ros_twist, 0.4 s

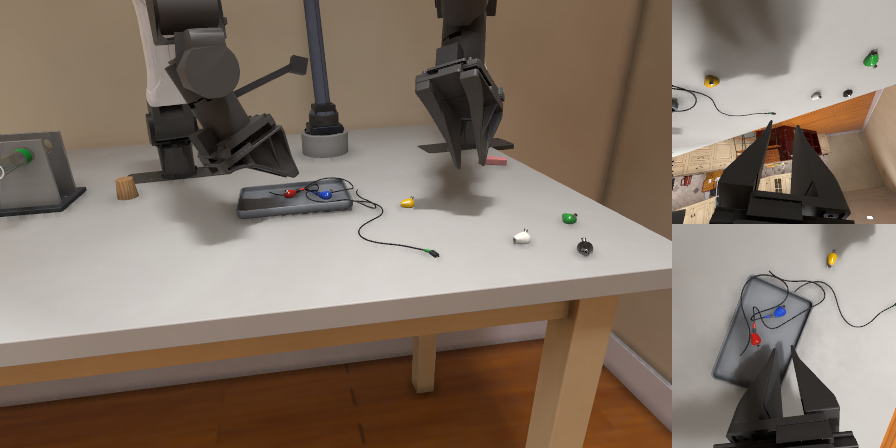R 318 -117 863, -2 41 -91, 88 45 19, 18. L 418 113 882, 58 -29 -76, 69 68 27, 30. Camera 945 -182 1047, -90 19 -40, 22 97 -4

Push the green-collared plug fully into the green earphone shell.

right_twist: {linear: {x: 0.061, y: 0.034, z: 0.007}, angular: {x: -0.24, y: -0.44, z: 0.45}}
right_gripper: {position: 0.018}
left_twist: {linear: {x: 0.079, y: 0.173, z: -0.035}, angular: {x: -0.10, y: 0.51, z: 0.39}}
left_gripper: {position: 0.030}
